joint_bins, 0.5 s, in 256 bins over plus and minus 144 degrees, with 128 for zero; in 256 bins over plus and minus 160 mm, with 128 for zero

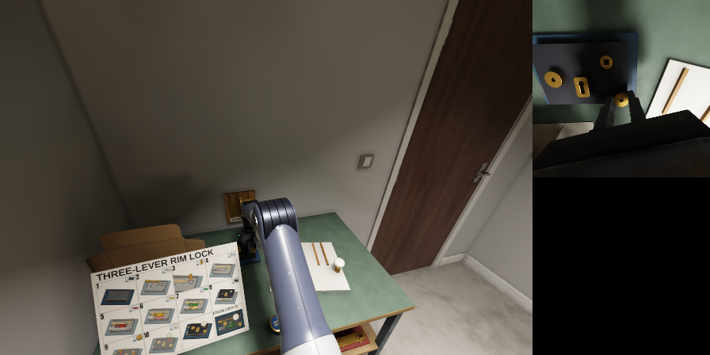R joints 2 64 52 0 64 166, 662 -17 62, 0 0 -100, 22 -98 -1, 25. Torso joints 582. Base. Camera 29 125 776, 84 -27 -47, -31 -95 0

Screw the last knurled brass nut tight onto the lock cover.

128 128 128 128 128 129 32 128 128 128 128
